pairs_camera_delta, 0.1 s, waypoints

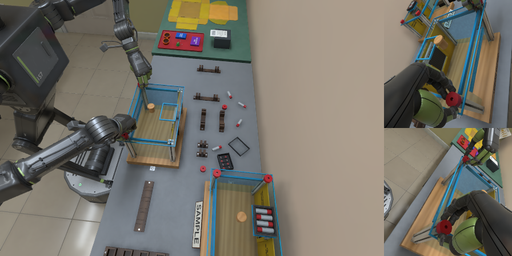R -260 26 789, -3 56 83, 12 -82 56, 19, tips 15 30 124, 24 65 125, 6 64 125, -10 40 61, -21 40 55. L -232 -205 941, -4 54 84, -58 -70 42, 18, tips 14 -29 124, 25 -64 125, 6 -60 125, -10 -40 62, -21 -39 56. Base. Camera 892, 3 -55 -83

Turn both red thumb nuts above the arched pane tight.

R: position x=+0 y=+1 z=+1 rotation rx=-1.2 ry=+22.1 rz=+33.6 grip=-15 thumb thumb_x=+2 thumb_y=+20 thumb_z=-6 index index_x=-2 index_y=-10 index_z=-3 middle middle_x=+0 middle_y=-9 middle_z=-3 ring ring_x=+0 ring_y=+1 ring_z=-4 little little_x=+0 little_y=+1 little_z=-3 | L: position x=+0 y=+0 z=-1 rotation rx=-1.1 ry=+20.2 rz=+30.8 grip=-14 thumb thumb_x=+3 thumb_y=-19 thumb_z=-6 index index_x=-2 index_y=+12 index_z=-4 middle middle_x=+0 middle_y=+7 middle_z=-3 ring ring_x=+0 ring_y=-1 ring_z=-5 little little_x=+0 little_y=-1 little_z=-3 | base forward=+1 left=+0 turn_left=+0.0
